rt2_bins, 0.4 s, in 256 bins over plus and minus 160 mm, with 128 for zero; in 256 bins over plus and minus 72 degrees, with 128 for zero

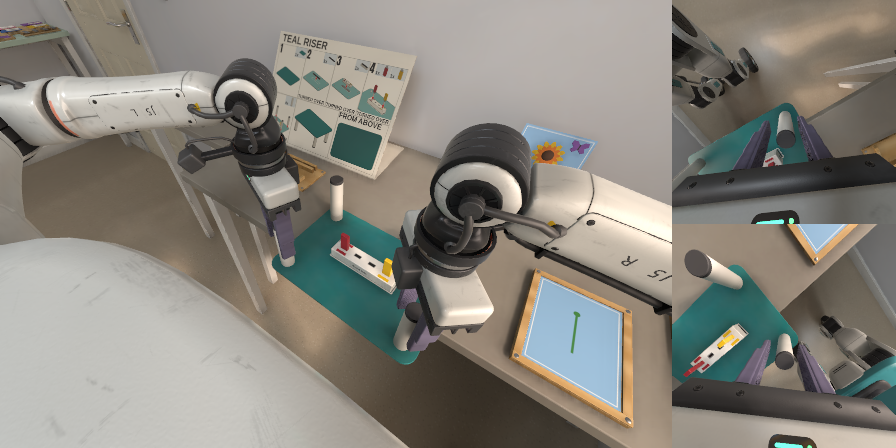R 333 59 75, 0 0 -100, -76 -65 0, 50. L 335 319 73, 0 0 -100, 39 92 0, 50. Base. Camera 134 47 459, 55 41 -73, 59 -81 0

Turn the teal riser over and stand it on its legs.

0 128 124 170 128 128 128 155 129 128 160 128 128 128 155 128 128 128
